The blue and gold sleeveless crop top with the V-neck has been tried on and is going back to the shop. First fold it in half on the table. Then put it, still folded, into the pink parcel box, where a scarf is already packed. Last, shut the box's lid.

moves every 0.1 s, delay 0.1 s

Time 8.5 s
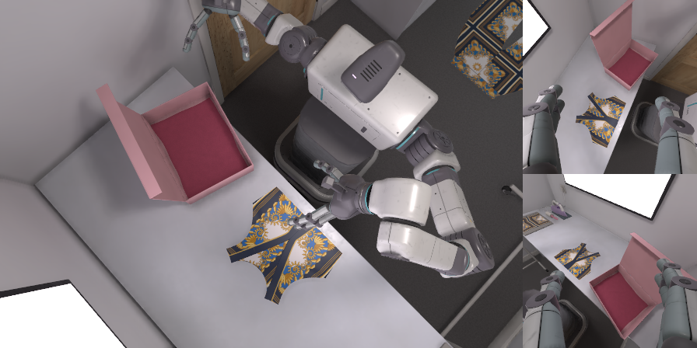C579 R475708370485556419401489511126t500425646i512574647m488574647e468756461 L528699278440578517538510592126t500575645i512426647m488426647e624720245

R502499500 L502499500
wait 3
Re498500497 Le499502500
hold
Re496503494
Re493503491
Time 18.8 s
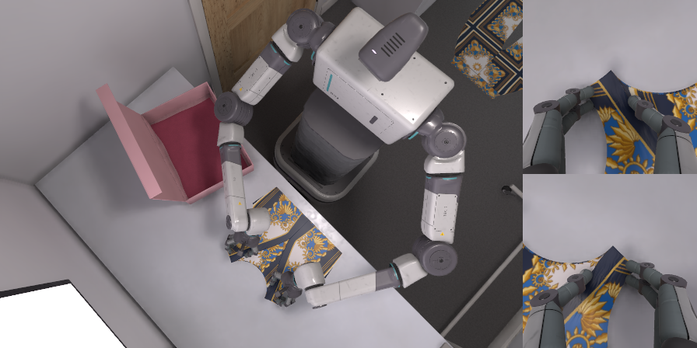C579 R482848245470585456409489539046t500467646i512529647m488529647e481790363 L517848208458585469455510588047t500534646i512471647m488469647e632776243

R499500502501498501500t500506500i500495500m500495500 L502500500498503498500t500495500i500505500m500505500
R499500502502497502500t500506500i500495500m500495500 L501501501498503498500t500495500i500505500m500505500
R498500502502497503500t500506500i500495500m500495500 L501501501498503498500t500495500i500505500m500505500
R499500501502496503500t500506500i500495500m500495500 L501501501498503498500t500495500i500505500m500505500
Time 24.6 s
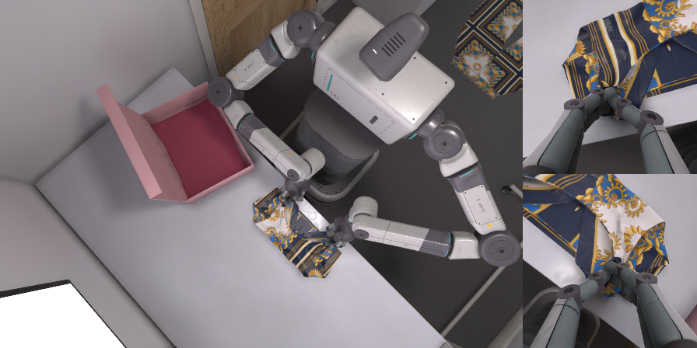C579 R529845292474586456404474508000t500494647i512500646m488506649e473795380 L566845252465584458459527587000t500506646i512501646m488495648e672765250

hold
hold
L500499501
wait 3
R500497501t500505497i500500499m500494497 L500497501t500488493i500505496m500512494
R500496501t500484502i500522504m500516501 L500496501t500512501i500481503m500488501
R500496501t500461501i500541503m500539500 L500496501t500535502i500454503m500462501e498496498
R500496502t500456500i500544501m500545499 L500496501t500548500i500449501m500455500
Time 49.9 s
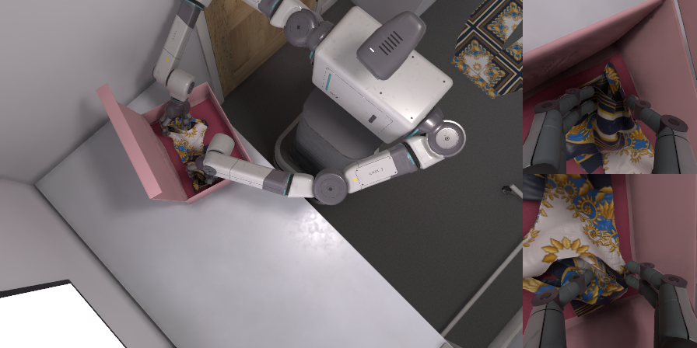C579 R419841363472588461417457464045t500468645i512531646m488531647e471750464 L444841315457587476410459513045t500532645i512469647m488470647e556773294

R499495498 L499495499
R500493499 L499493498501500500500
R500488500 L501488499502499501500
R502477501 L503477500504499501500
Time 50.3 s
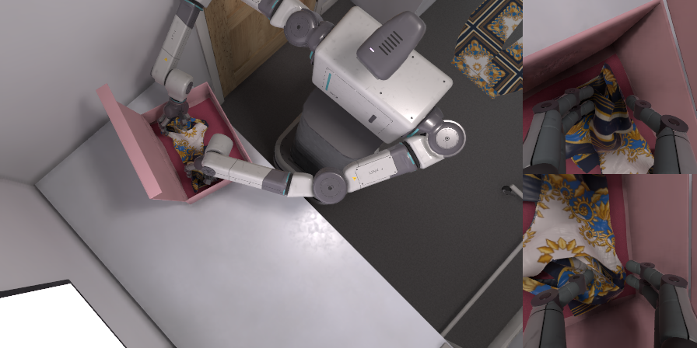C579 R418839362472588461417457464045t500468645i512530646m488531647e471749464 L443839314457587477410459512045t500532645i512469647m488470647e556772294

R505466502 L506467501506498501500
R509458503499500499500 L508458499508497502500
R511454505 L510456496511496502500
R515451508499499498500e514490515 L511457490514496502500
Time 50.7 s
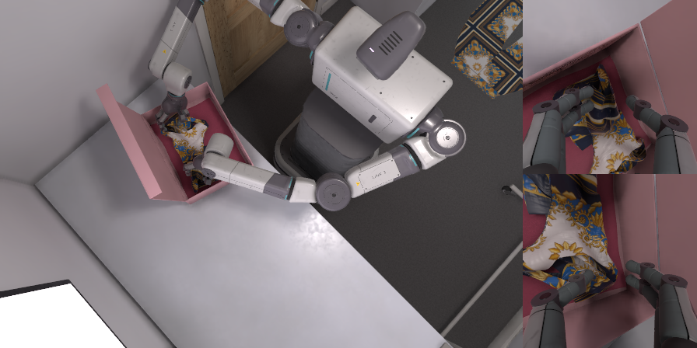C579 R420827363472588460417458464045t500468645i512530646m488531647e473746467 L445827315456588482410457506046t500532645i512469647m488470647e558769288

R520452510 L512462486516495503500e514502477
R523453512499499498500 L513466481517494503500
R525458513500499497500 L513471480518494503500
R525458513500499497500 L513471478518494503500
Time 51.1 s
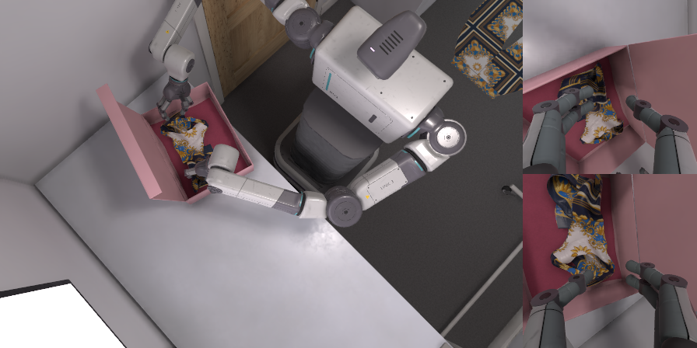C579 R429805368475588459416459464045t500468645i512530646m488531647e484739477 L450810308454589501412454487046t500532645i512469647m488470647e566769274

R525460513499499498500 L512473478518494503500
R524463513499499498500 L509475478518494504500
R523468512500499498500 L506477480518494504500
R523472512500499498500 L503479480519494503500
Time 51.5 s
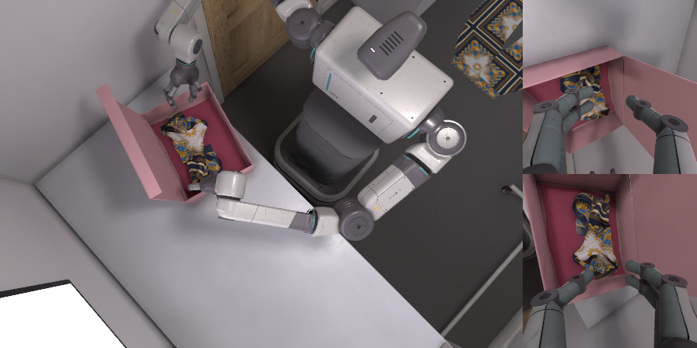C579 R438791372478588458415461463045t500468645i512530646m488531647e491736482 L453800300450585518415456470046t500532645i512469647m488470647e572772268

R522477512499499498500 L500481480518494503500
R522480512499499498500 L497483480518494504500
R521485511499499498500 L495484482518494504500
R520489510500499498500 L492486482519494503500
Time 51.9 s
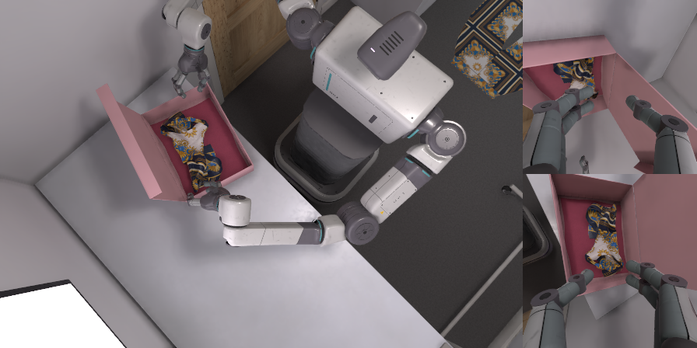C579 R448781377481588457415463462045t500468645i512530646m488531647e503733487 L452792291443574536421464449046t500532645i512469647m488470647e575776266

R520491510500499498500 L489487483519494503500
R520494510499499498500 L487489483518494504500
R519496510499499498500 L486490484517494504500
R519498510500499498500 L485490484518493504500
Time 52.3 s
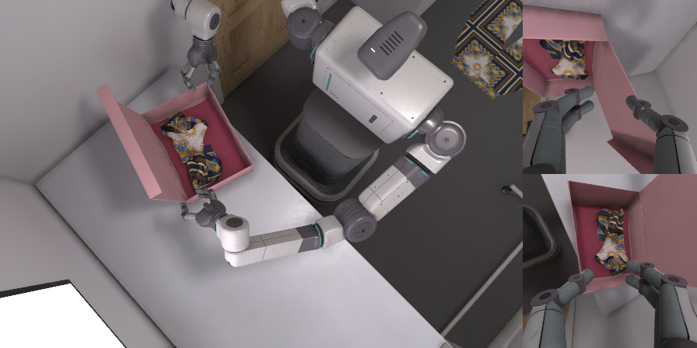C579 R455778381484588456414465462045t500468645i512530646m488531647e509733490 L447787285438562548427476436046t500532645i512469647m488470647e574776269

R520498511500499498500 L483490483518493504500
R520499510499499498500 L483491483518493503500
R518499510e517506504 L484490485517494503500
R516499508500499499500 L487492487515495503500
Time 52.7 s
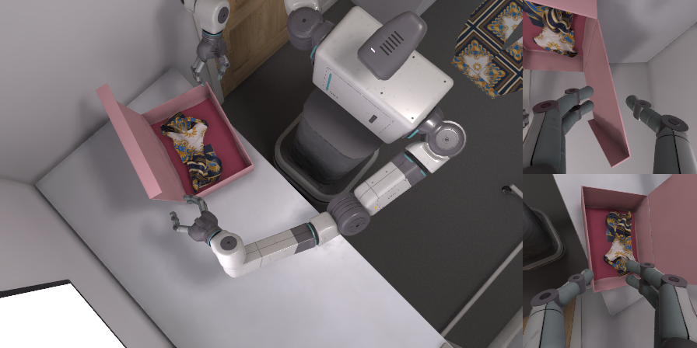C579 R464778385487588455414467461045t500468645i512530646m488531647e520734493 L438783277430543557435494424046t500532645i512469647m488470647e566772275

R513498506500499499500 L490493490512496503500
R509498505 L494496493508496502500
R506498503500500499500e501507502 L497497496505497501500
R504499501e496508501
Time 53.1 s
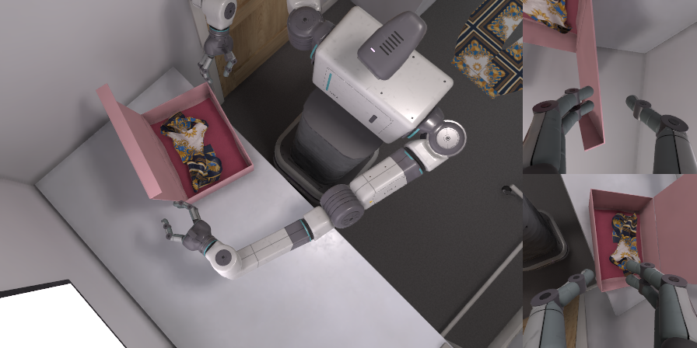C579 R468778388488588455414468460045t500468645i512530646m488531647e524735494 L434781274426532559439504421046t500532645i512469647m488470647e563768278

Re496503500
hold
hold
hold
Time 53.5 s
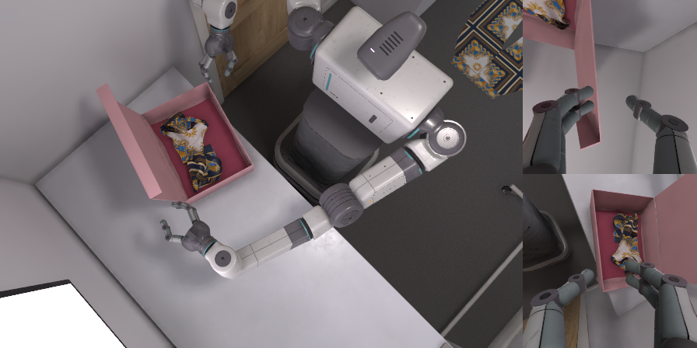C579 R468778388489588454414469460045t500468645i512530646m488531647e524737494 L433781273425531559440505420046t500532645i512469647m488470647e562768279

R502498501
L503497501
L504497502
hold
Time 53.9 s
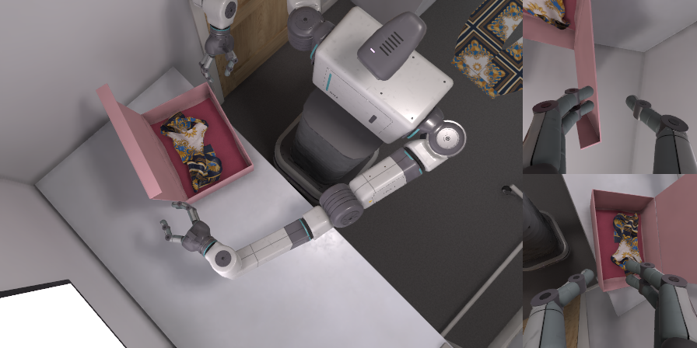C579 R468778388489588455414469460045t500468645i512530646m488531647e525737494 L433780273425531559440505420046t500532645i512469647m488470647e563768279

hold
hold
L498500508t500497500i500503500m500503500
L494502516t500492500i500509500m500509500
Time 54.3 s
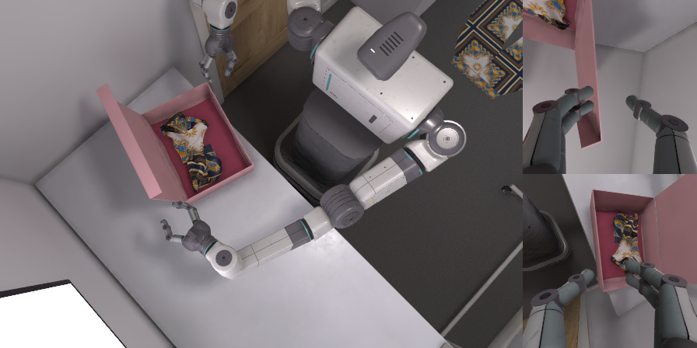C579 R468778388489588455414469460045t500468645i512530646m488531647e524737494 L433781274425531559440505420045t500531645i512470647m488470647e563769279

L492504521t500488500i500512500m500513500
L491504523t500488500i500513500m500512500
L490504524t500497499i500503499m500503499
L491504524500500501500t500492498i500507498m500507498
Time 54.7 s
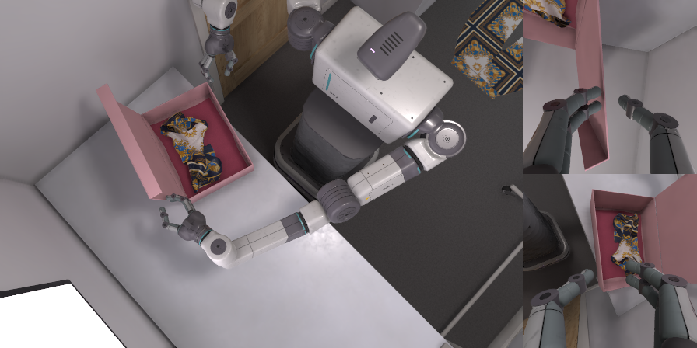C579 R468778388489588455414469460045t500468645i512530646m488531647e524737494 L428783284425531559440505420020t500519645i512482647m488482647e560769283

L496503522498502503500t500499500i500501500m500501500
L503501521496504505500t500494499i500505499m500505499
L513497517494506509500t500491497i500508498m500508498
L521495513493508511500t500501500i500500501m500500501
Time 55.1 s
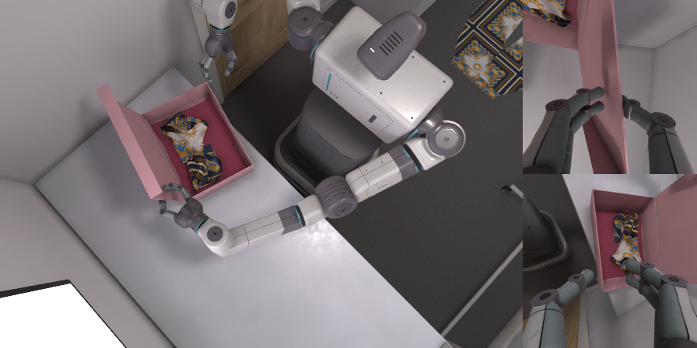C579 R468778388489588455414469460045t500468645i512530646m488531647e524737494 L428784293426528561435496424009t500513644i512487645m488487645e562776285

L526495510491510512500t500497499i500503499m500503499
L527496511490510513500t500505502i500497501m500496501
L527498512489510512500t500503502i500498501e514522499
L527500513489510512500m500497501e513519500
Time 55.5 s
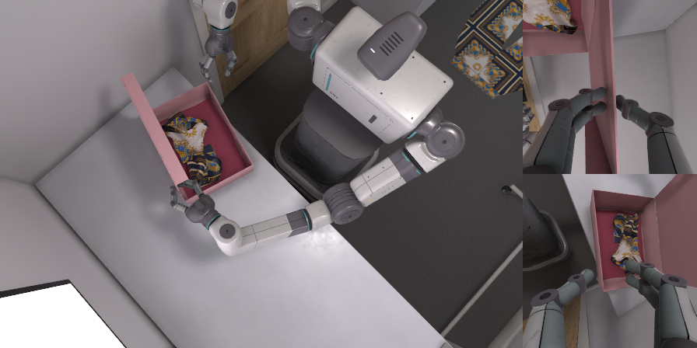C579 R468778388489588455414469460045t500468645i512530646m488531647e524737494 L438783296430525567429477433010t500514644i512487646m488487646e568785282

L528501513489510511500e515518498
L528504513488510511500
L527506512487509511500
L527508514487509511500
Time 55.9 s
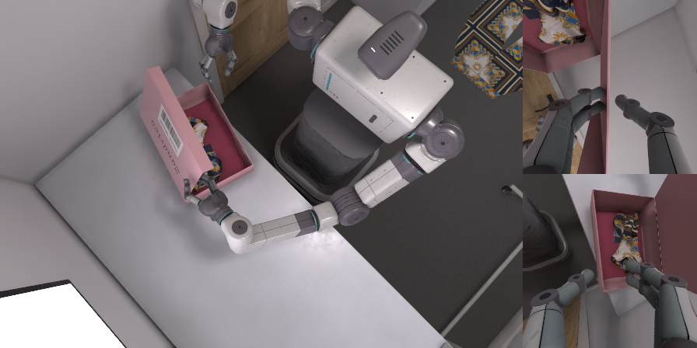C579 R468778388489588455414469460045t500468645i512530646m488531647e524737494 L449785302435525572427454450014t500516646i512485647m488485646e574794281

L527510515486508510500
L526512515486507509500
L525515514485507509500
L525517515485506510500
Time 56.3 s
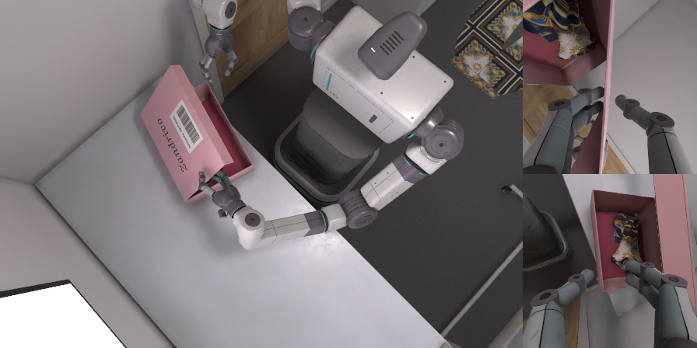C579 R468778388489588455414469460045t500468645i512530646m488531647e524737494 L460790308439531573430435469014t500516646i512485647m488485646e583801279

L523518514485505509500
L522522514484505509500
L521524512484504509500
L519525512484503508500
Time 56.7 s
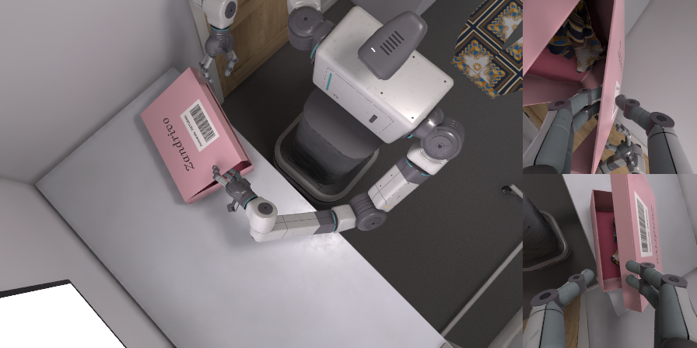C579 R468778388489588455414469460045t500468645i512530646m488531647e524737494 L470801314439540568440420493014t500516646i512485647m488485646e595809277

L517524510485503507500e518511502
L514522509487502506500
L511520507489501506500
L510520506490500505500
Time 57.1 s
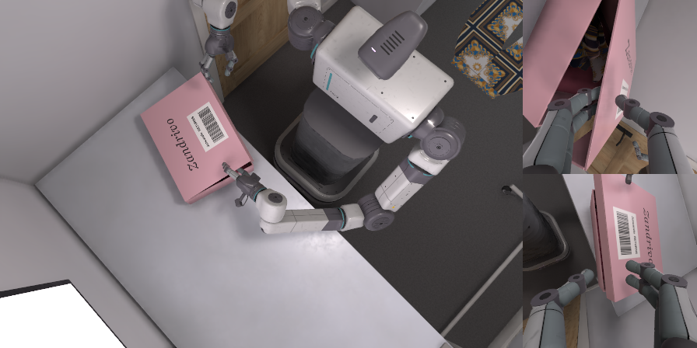C579 R468778388489588455414469460045t500468645i512530646m488531647e524737494 L476811317436546561449415511014t500516646i512485647m488485646e603813277

L509519504490500505500
L510516502491500505500
L514510497494500503500
L518504491497500501500
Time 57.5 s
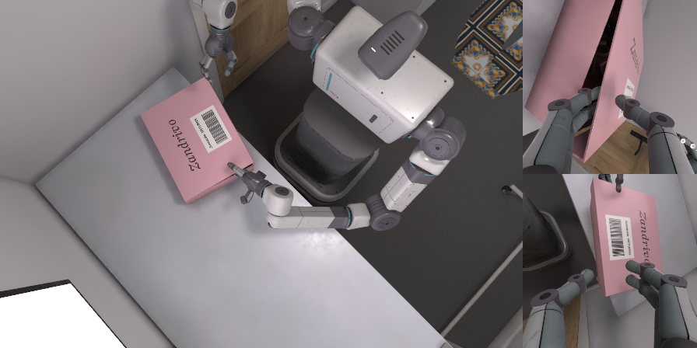C579 R468778388489588455414469460045t500468645i512530646m488531647e524737494 L479818318433549556454414520014t500516646i512485647m488485646e608815277

L520500488
L519499489499500501500
L512500493
hold
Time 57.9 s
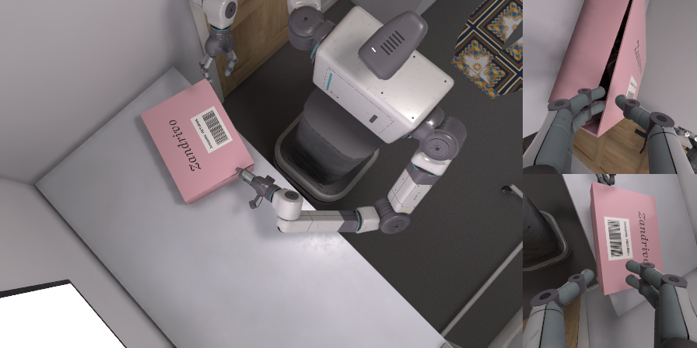C579 R468778388489588455414469460045t500468645i512530646m488531647e524737494 L486819313432549554455414523015t500516646i512485647m488485646e615816275

hold
hold
hold
hold
hold
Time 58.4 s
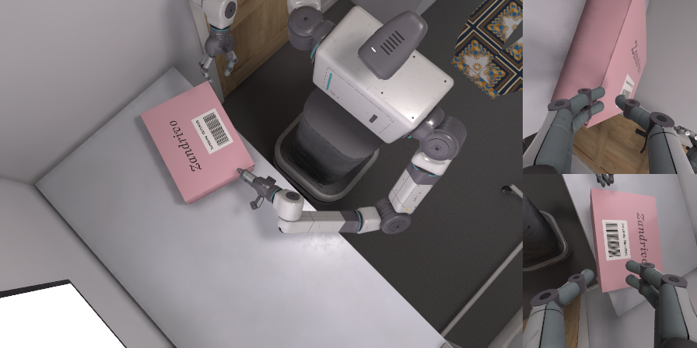C579 R468778388489588455414469460045t500468645i512530646m488531647e524737494 L486819313432549555455414522015t500516646i512485647m488485646e616816275

L500499500
hold
hold
hold
L505493494t500505500i500494500m500495500
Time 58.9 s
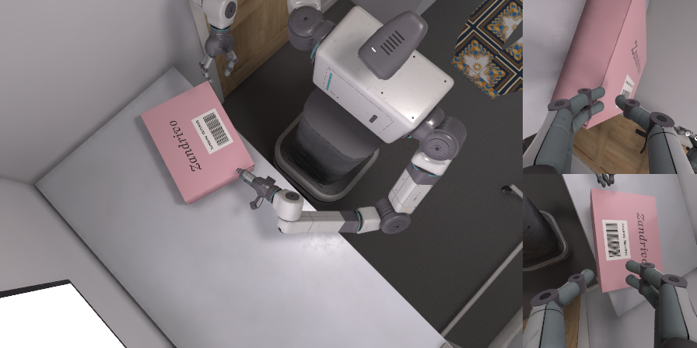C579 R468778388489588455414469460045t500468645i512530646m488531647e524737494 L486820313432549555455414522015t500516646i512485647m488485646e616816275

L509487487t500511500i500489500m500489500
L513480479t500516500i500484500m500484500
L516477474t500513500i500487500m500487500
L518474472
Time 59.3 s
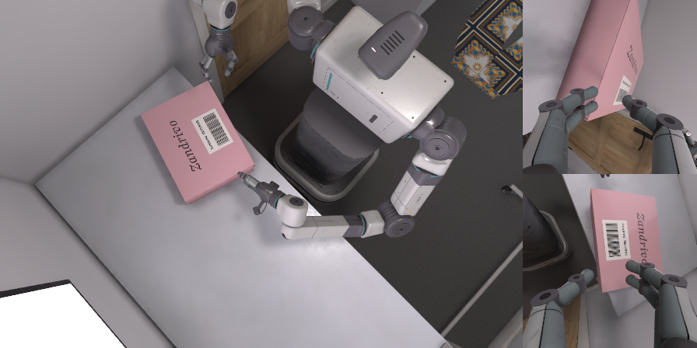C579 R468778388489588455414469460045t500468645i512530646m488531647e524737494 L490814307432549555455414522039t500529646i512473647m488473647e618814272

L517476474i500496500e508492489
L514480479e505494492
L509486486m500499500
L505492493
